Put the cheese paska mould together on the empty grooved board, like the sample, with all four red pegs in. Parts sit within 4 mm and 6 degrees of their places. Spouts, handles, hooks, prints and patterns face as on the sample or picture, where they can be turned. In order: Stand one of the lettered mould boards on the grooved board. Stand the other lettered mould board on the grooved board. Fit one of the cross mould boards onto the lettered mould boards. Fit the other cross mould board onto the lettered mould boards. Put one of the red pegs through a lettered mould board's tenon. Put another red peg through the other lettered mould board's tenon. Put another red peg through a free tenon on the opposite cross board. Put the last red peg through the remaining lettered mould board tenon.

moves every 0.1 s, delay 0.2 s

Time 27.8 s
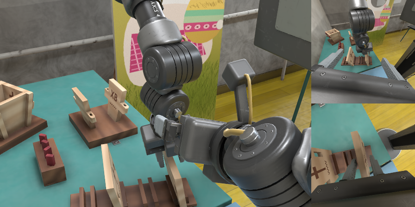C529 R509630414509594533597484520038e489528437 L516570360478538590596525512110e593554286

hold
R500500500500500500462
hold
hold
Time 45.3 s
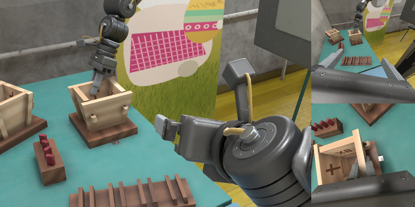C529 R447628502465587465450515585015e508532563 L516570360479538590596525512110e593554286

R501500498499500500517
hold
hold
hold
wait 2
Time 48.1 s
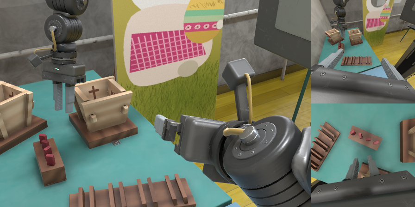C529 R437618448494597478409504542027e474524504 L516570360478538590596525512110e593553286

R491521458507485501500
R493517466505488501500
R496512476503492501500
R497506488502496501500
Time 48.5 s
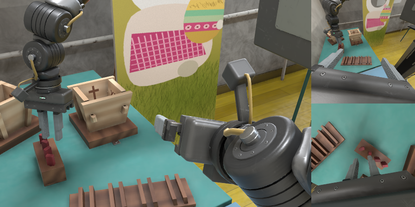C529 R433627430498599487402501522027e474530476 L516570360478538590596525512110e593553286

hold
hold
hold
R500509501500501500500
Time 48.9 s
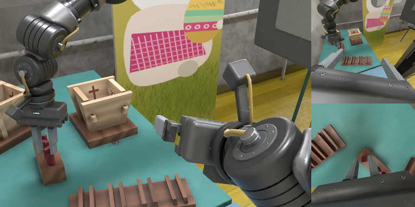C529 R432630425498599490401500516027e475532471 L516570360478538590596525512110e593553286

R500519501500502500500
R500523501499502500500
R499520500
R500512500
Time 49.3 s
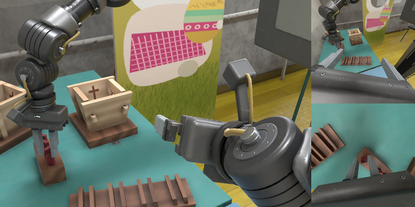C529 R432633426498599490402500518027e475535470 L516570360478538590596525512110e593553286

hold
R500499500
R500499500500500500473
hold
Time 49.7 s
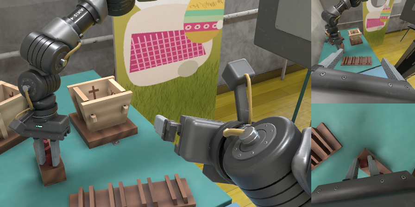C529 R432639426498599489402500519027e476539469 L516570360478538590596525512110e593553286

hold
hold
hold
hold
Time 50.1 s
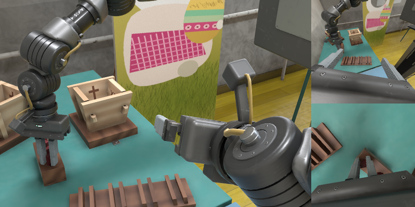C529 R432639426498599489402500519018e476539469 L516570360478538590596525512110e593553286

R500488500
R500476501
R501465502501499500500
R504464505501497499500
R508470510502493498500
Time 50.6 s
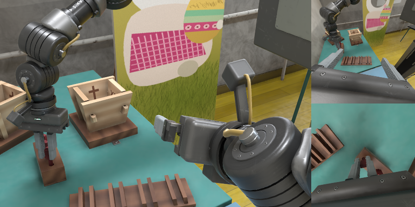C529 R432631426498599489402500518018e474533472 L516570360478538590596525512110e593553286

R513482518502489497500
R517488524503486496500
R519488528504484496500
R521486529504482496500
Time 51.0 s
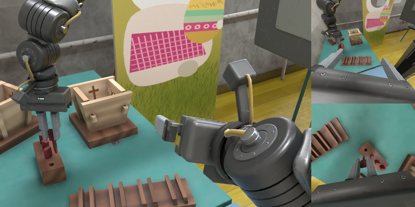C529 R437621432503600492400503504018e473524479 L516570360478538590596525512110e593553286

R522485529504481496500e500486522
R521484530505482496500e500490523
R520482530506482496500e501489520
R520484530505482496500e503483517
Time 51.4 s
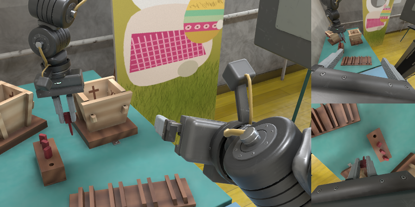C529 R446615445508600500403508478018e473517489 L516570360478538590596525512110e593553286

R520487530505482497500e503485516
R516496527505485497500e502491513
R511505525504488498500
R504513522503493499500
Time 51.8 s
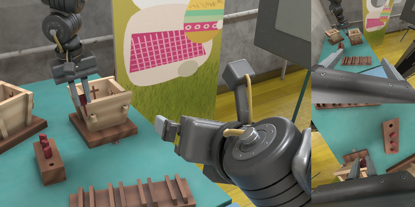C529 R453610457511599509411514456018e474512496 L516569360478538590596525512110e593553286

R498514518501497500500
R497509511
hold
hold
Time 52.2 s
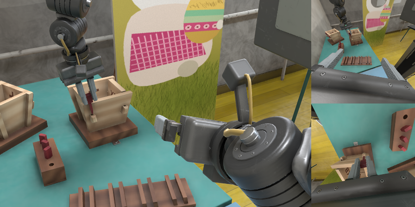C529 R454615464512599512415516450018e474514499 L516570360478538590596525512110e593553286

hold
R500500500
hold
R499501501
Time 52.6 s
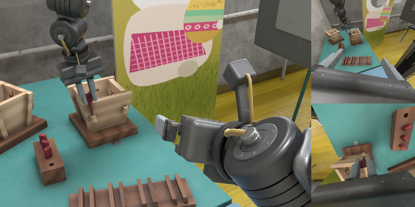C529 R454615464511599512415516450018e474514500 L516570360478538590596525512110e593553286

R499502503
R499503504499500499500
R499504504
R499507503
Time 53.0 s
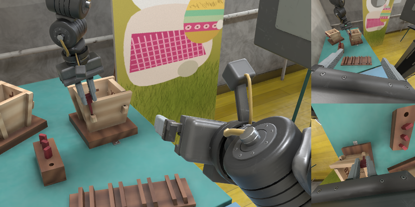C529 R453616465512599512415516450018e474514500 L516570360478538590596525512110e593553286

R500512503e499513504
R501511503e499515505
R501509503
R500508503500500500500
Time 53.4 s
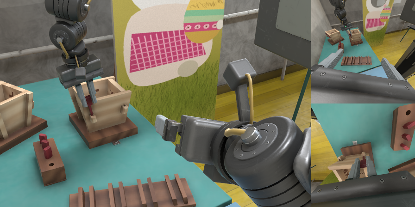C529 R453618466512599512415516450018e474518501 L516570360478538590596526512110e593553286

hold
hold
R500514505
R500521507
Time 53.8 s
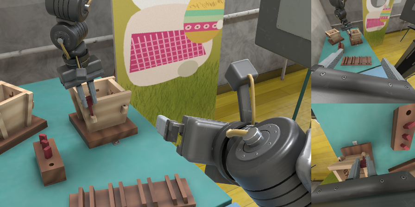C529 R453618466512599512415516450018e474518501 L516570360478538590596526512110e593553286

R500525509
R500530510
R500533511
R500533511
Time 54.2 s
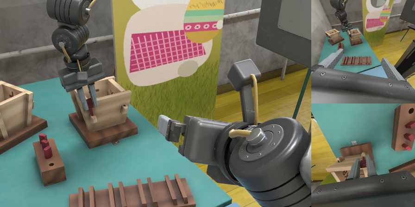C529 R454622467511599512415516450018e474521501 L517570360478537590596526512110e593553286

R500527509
hold
hold
hold
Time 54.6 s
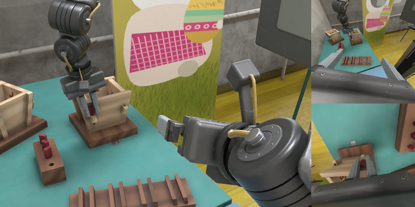C529 R454627468512599512415516450018e473524501 L517570360478537590596526512110e593553286

R500508504
R500502502499500499510
R500501502
R500501501
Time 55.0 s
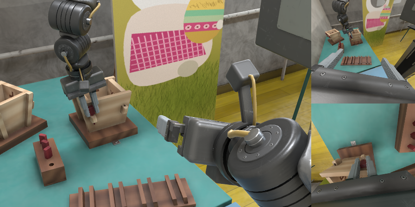C529 R454627468512599512415516450019e474524502 L516570360478538590596525512110e593554286

hold
hold
hold
hold
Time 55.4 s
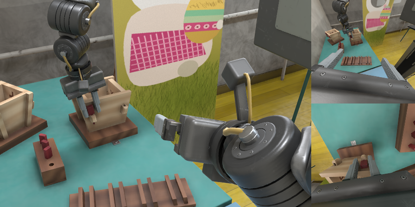C529 R454627468512599512415516451028e474524502 L516569360479538590596525512110e593553286

hold
hold
R501488495
R502476491501500501500
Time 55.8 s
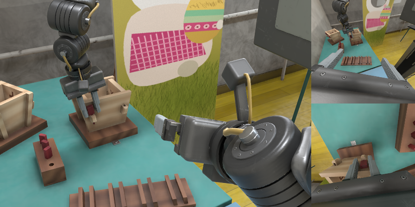C529 R453627468512599511415516450028e474524502 L516570360478538590596525512110e593553286

R501468490
R500467492501499501500
R495478489501496502500
R489493484501493503500
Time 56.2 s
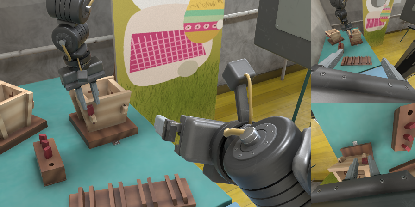C529 R454615465511599513415516450028e474517501 L516570360478538590596525512110e593553286

R481508477501489505500
R474516469501485507500
R471520464501483508500
R471521463501483509500
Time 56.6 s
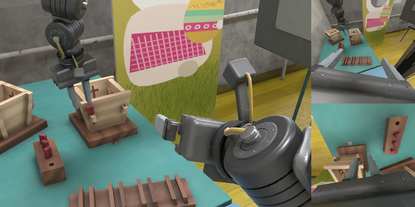C529 R447616455502599515422511438028e473517490 L516570360478538590596525512110e593553286

R471523463500483509500
R472523465500483509500
R477520472499486507500
R484515480499490506500
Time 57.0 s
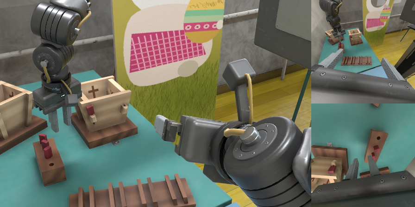C529 R435625440487598514439504421028e474524472 L516570360478538590596525512110e593553286

R491508489
R497503496
hold
hold
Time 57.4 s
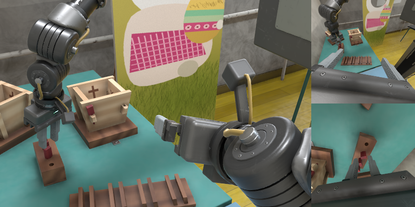C529 R430629435481597512446500416028e475528467 L516570360478538590596525512110e593553286

hold
hold
R499510501500501500500
R498520501500502500500
R499524501500502499500
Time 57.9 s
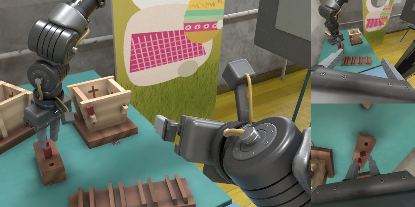C529 R430631435481597512446500416028e475529467 L516570360478538590596525512110e593553286

R500521500
R501513500
hold
hold
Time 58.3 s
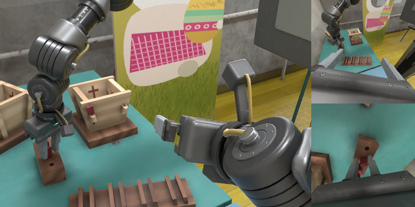C529 R430639435482598513444501417028e476536464 L516570360478538590596525512110e593553286

R500499500500500500472
R500500500
hold
hold
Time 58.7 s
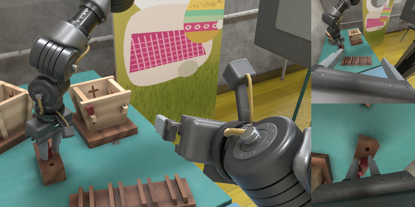C529 R430639435482598513444500417019e476536464 L516570360478538590596525512110e593553286

hold
hold
R500488500
R500475500
R503464502500501501500
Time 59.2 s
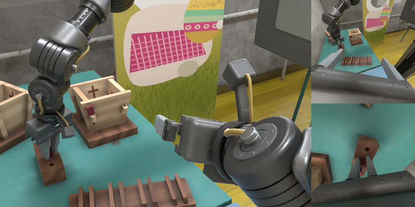C529 R430638435482597513444500417018e476535465 L516570360478538590596525512110e593553286

R509463506500502501500
R519471516500505502500
R531482525500508503500
R540488532499510504500e495489545
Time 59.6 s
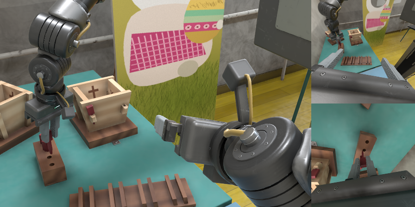C529 R434624438480597513441499419018e474523472 L516570360478538590596525512110e593553286

R543489534499510505500
R545489535500511505500
R545489535500511505500e502487526
R545489535500512505500e503486519
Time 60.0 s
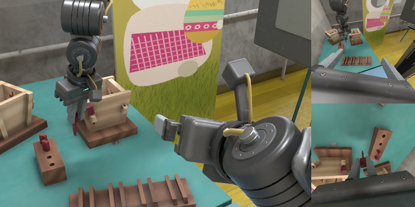C529 R451619452475596515430493428018e473518490 L516570360478538590596525512110e593553286

R545490536501512505500
R545489536502512505500e502488505
R544490536501511505500e502486499
R537493533501510504500e502484492
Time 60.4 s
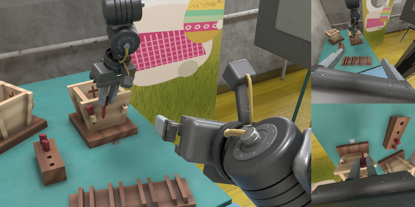C529 R470614466470593520421487441018e474513497 L516570360478538590596525512110e593554285

R528498529502508503500e501489489
R513505523502505501500
R500511519501503500500
R496509512500501500500
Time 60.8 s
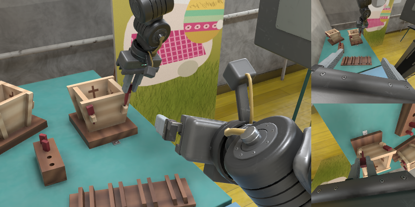C529 R481613478468592524415484449018e475509495 L516570360478538590596525512110e593554286

hold
hold
hold
hold
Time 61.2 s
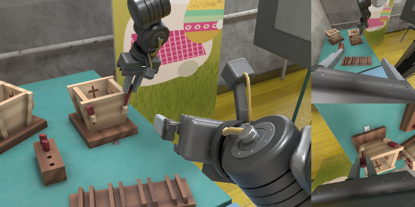C529 R480615481468592524415484450018e475511499 L516570360478538590596525512110e593554286

hold
R498501502
R496502504
R497503503
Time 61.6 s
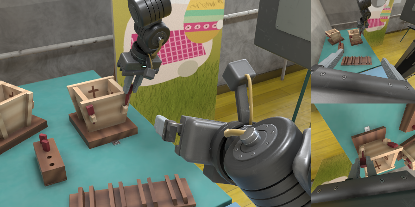C529 R480615481468592525415484450018e475511499 L516570360478538590596525512110e593554286

R498504502
R498508501
R497512501
R498509501
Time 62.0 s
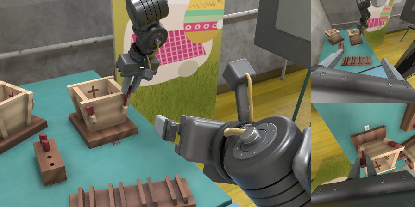C529 R479617482468592525415484450018e474513500 L516570360478538590596525512110e593553286

R498506501
hold
hold
R497511502
R495518503
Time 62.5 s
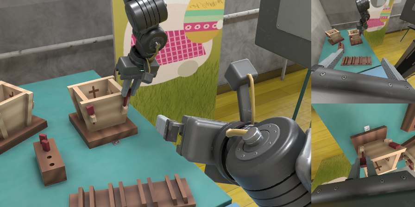C529 R479618482468591525415484450018e474514500 L516570360478538590596526512110e593554286

R494522503
R495523502
R495521502
R495517503
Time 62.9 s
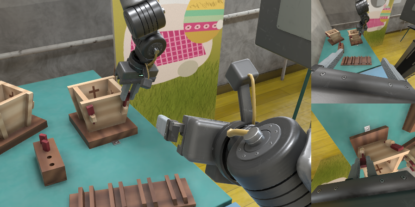C529 R477624482467591526415484450018e474519500 L516570360478538590596526512110e593554286

R497512502
R498509502
hold
hold
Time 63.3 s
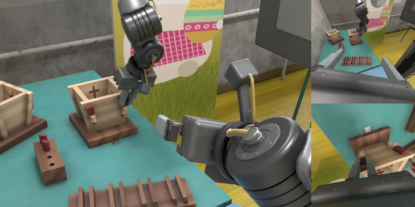C529 R477626483467591525415483450018e473522501 L516570360478538590596526512110e593554286

R499504501
R500501500499500499510
hold
hold
hold
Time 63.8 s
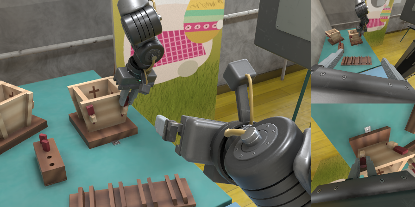C529 R477627483468591525415484450026e474521501 L516570360478538590596525512110e593554286

hold
hold
hold
R503488498e501488492
R507476495e501477490
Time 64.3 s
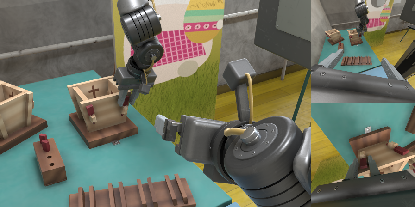C529 R477627483468592525415484450028e474521501 L516570360478538590596525512110e593553285

R507465495500501501500
R503463495500502500500
R495475493499505499500
R485488490497508498500
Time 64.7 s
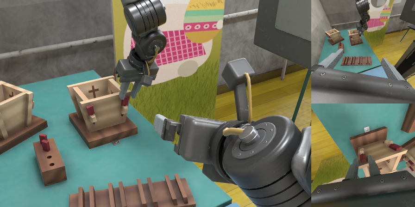C529 R479616481468591525415483451028e475510499 L516570360478538590596525512110e593553286

R476499485495512497500
R471502481493515496500
R469503478492517495500
R468503477492517495500
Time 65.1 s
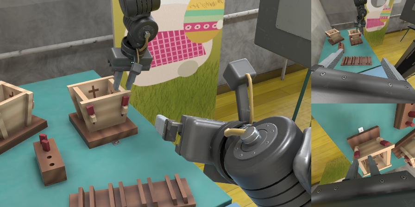C529 R472611476474594524408484464028e476507503 L516570360478538590596525512110e593553286

R467503476492518495500
R467504476492518496500
R466507476491518497500e496519493
R467510476491517497500
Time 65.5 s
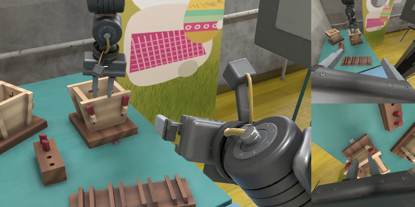C529 R458613466487598518401489490028e475510502 L516570360478538590596525512110e593553286

R467513477491517498500
R466515476491517499500
R466518476491518500500
R465520476491518500500
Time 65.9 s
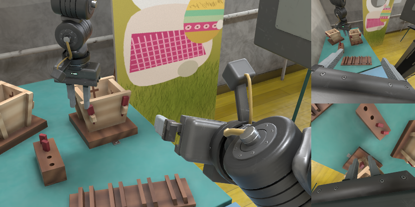C529 R446616457494599509401493513028e474517498 L516570360478538590596525512110e593553286

R466521477491517500500
R468520478491516501500
R474516482493513501500
R482511488496509501500
